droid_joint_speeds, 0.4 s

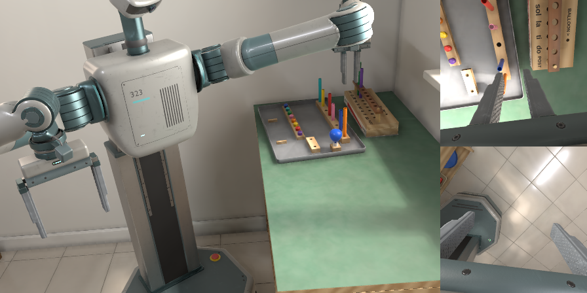R joints 101 68 -77 132 -71 105 -114, 413 -344 288, 0 0 -100, 0 -100 0, 128. L joints 108 33 82 105 77 84 12, 169 748 229, 0 1 -100, 49 87 1, 32. Torso joints 671. Base. Camera 1252 -414 833, -78 42 -48, 52 84 -12

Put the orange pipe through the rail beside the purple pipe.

[0.00, 0.00, 0.00, 0.00, 0.00, 0.00, 0.00, 0.00, -0.11, -0.25, 0.16, 0.31, 0.11, -0.09, -0.01, 0.75, 0.000, 0.000, 0.000, 0.000]
